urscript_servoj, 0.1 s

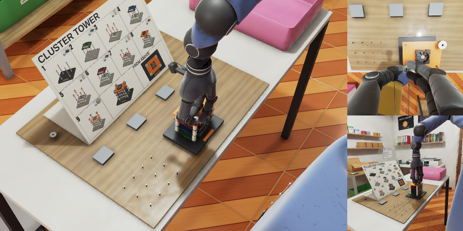R joints 128 22 -113 134 -59 20 -84, 504 -11 140, -1 2 -100, 26 -96 -2, 5, tips 0 -15 177, 15 12 178, -15 13 179. Torso joints 555. Camera -79 463 1088, 51 -35 -78, -57 -82 0
servoj([2.2332, 0.3822, -1.9648, 2.3407, -1.0344, 0.3506, -1.4717])
rq_move(247)
set_thumb([0.000, -0.015, 0.177])
set_index([0.015, 0.012, 0.178])
set_middle([-0.015, 0.013, 0.179])
set_torso([0.555])

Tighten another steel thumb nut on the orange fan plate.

servoj([2.2221, 0.3837, -1.9563, 2.3433, -1.0450, 0.3356, -1.0424])
rq_move(248)
set_thumb([0.000, -0.014, 0.176])
set_index([0.015, 0.013, 0.179])
set_middle([-0.015, 0.012, 0.178])
